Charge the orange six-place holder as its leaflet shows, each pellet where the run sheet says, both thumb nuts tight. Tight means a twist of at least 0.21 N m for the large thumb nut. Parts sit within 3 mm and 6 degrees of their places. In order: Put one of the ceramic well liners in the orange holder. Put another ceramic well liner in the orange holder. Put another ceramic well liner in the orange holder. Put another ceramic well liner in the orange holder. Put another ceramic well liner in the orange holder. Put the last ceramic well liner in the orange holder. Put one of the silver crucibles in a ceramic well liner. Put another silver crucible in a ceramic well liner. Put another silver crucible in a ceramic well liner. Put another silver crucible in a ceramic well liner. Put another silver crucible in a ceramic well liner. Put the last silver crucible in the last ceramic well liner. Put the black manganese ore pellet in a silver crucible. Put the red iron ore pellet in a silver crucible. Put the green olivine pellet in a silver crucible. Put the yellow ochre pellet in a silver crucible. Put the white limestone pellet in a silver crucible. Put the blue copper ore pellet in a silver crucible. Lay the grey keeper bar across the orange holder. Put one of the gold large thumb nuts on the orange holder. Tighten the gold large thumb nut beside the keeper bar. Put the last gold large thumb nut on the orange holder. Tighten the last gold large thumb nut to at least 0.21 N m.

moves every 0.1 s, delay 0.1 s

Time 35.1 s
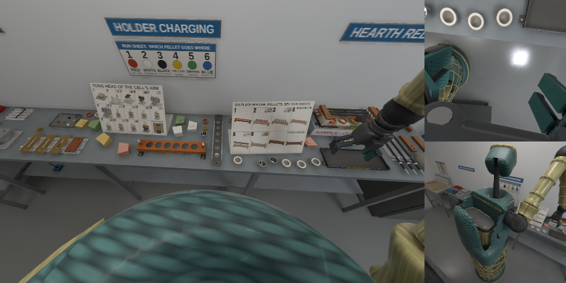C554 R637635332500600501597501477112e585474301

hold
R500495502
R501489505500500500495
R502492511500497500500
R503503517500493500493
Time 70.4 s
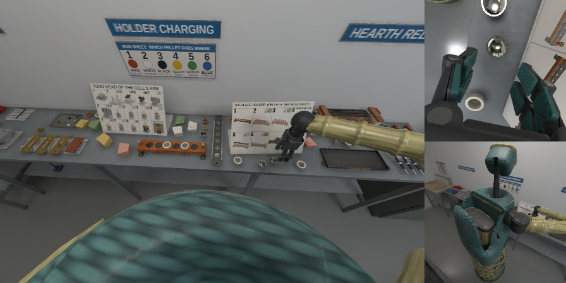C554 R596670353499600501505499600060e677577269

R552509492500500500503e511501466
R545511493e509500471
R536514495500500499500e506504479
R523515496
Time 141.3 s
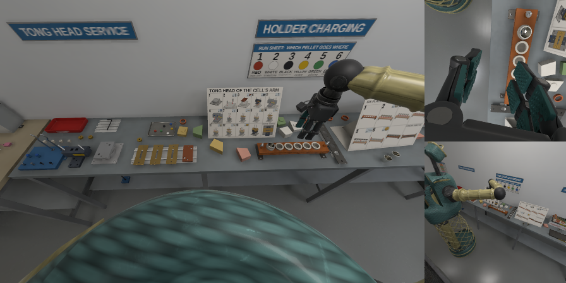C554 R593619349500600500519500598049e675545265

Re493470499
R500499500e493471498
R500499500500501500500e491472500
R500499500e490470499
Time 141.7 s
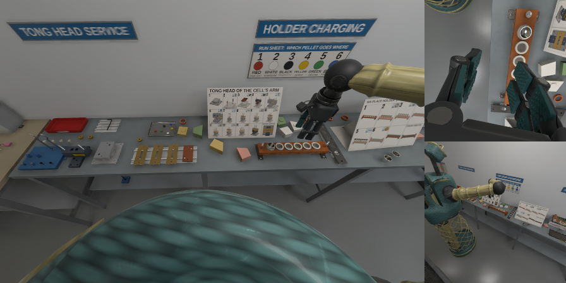C554 R593619349500600500519500598049e673536265

Re488468500
Re486467501
R500499500e485467501
Re484467501
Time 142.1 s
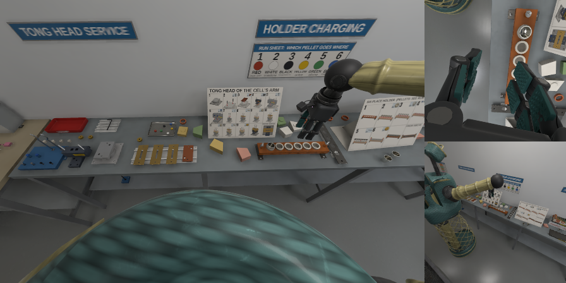C554 R593619349500600500520500598049e666519265

Re482467502
R500498500e480466502
Re478467502
Re476467503
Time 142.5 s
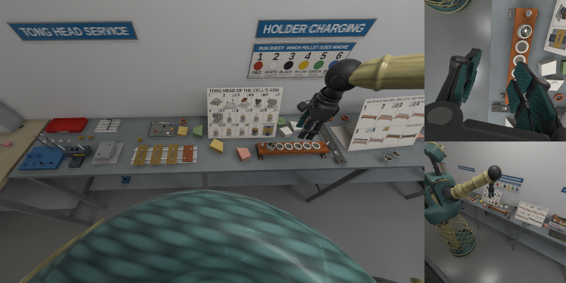C554 R593619349500600500520500598049e657505266

Re474467504
Re473467505
Re471468505
R500499500e470470505
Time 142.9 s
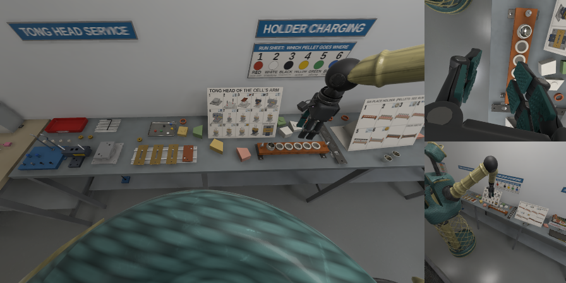C554 R593619349500600499520501598049e649495267

Re470472505
Re469473506
Re468475507
Re467477508
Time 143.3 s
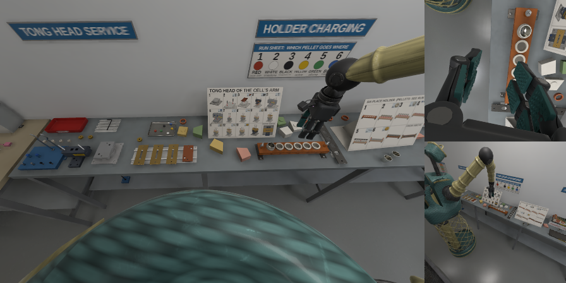C554 R593619349500600499520501598049e632480271

Re467478507
R500499499e468480507
R500499500501500500500e468482506
R499499500e469484507
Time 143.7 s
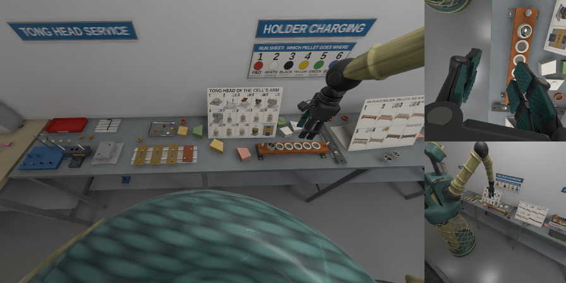C554 R593619349500600500520500598049e618472274

Re469486508
Re469488508
Re470490507
Re471491507
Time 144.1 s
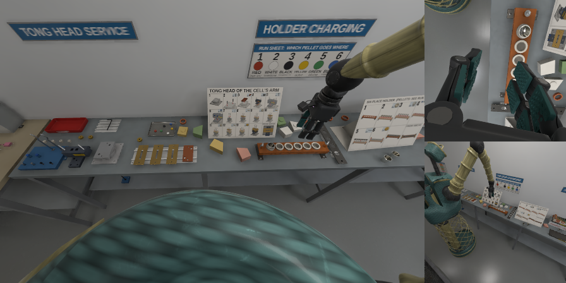C554 R593619349500600500520500598049e605466277

R500499500e478493506
hold
hold
hold
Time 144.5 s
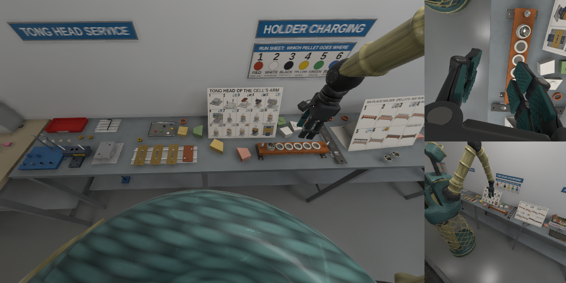C554 R593619349500600500520500598049e600465279

B500500499
B500500493
B500500484
B500500475
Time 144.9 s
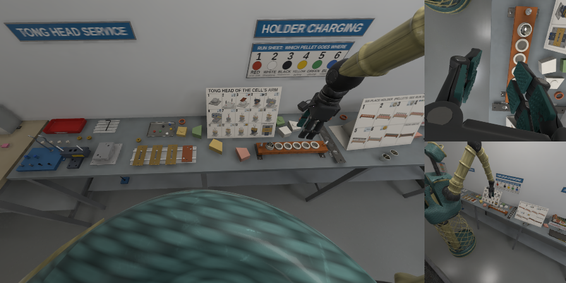C554 R593619349500600500520500598049e600465278

B500500466
R501499499 B500500456
R501499499 B500500448
B500500442
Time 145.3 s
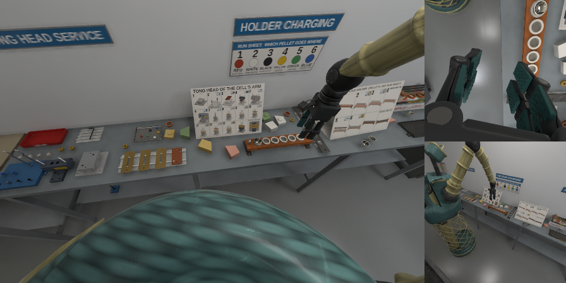C554 R593619349500600500520500598049e598465280

R500500499 B500500435
R500500499 B500500429
B500500426
B500500422
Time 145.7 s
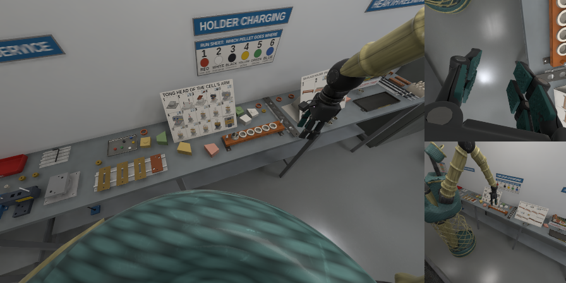C554 R593619349500600500520500598049e600465278

B500500419
B500500418
B500500418
B500500419
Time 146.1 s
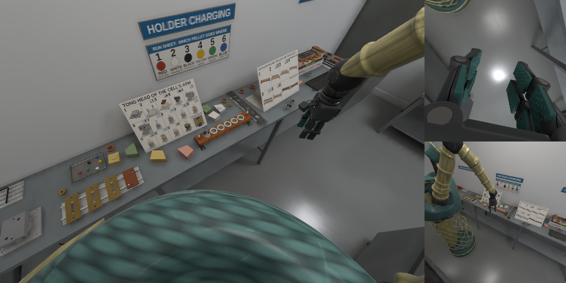C554 R593619349500600500520500598049e600465278

B500500422
B500500426
B500500430
B500500435
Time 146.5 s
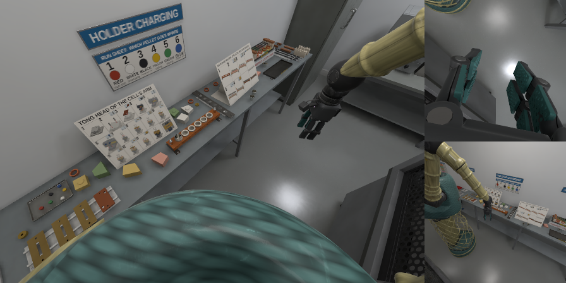C554 R593619349500600500520500598049e600465278

B500500441
B500500448
B500500455
B500500464
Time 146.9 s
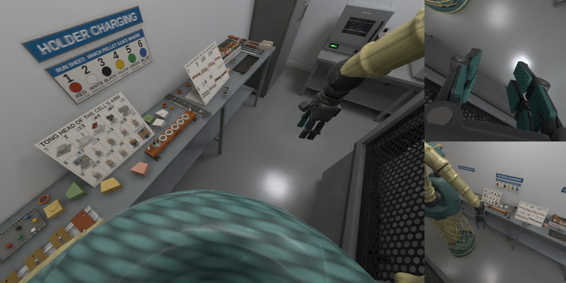C554 R593619349500600500520500598049e600465278

R498500501 B500500473
B500500483
R498500502 B500500492
B502500497
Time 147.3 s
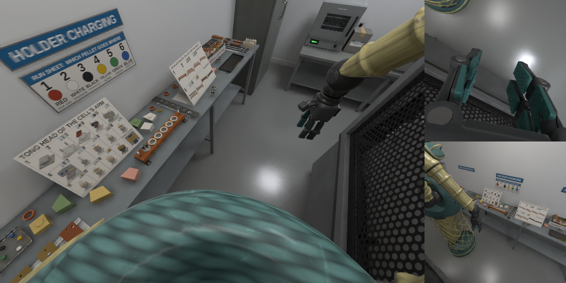C554 R593619349500600500520500598049e600465279

B506500499
B512500498
B517500496
B522500494
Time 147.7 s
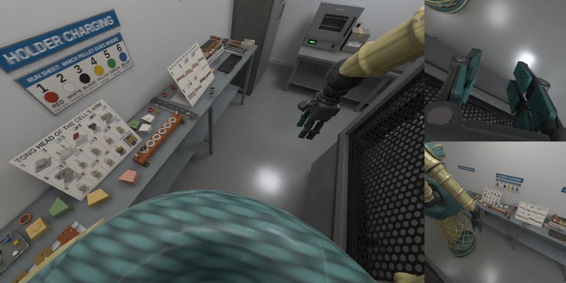C554 R593619349500600500520500598049e600465279

B528500493
B533500492
B537500490
B542500488
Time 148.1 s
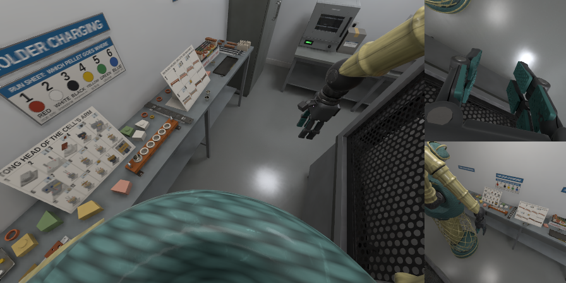C554 R593619349500600500520500598049e600465279

B547499487
B550499487
R500500500 B554499487
B558499486
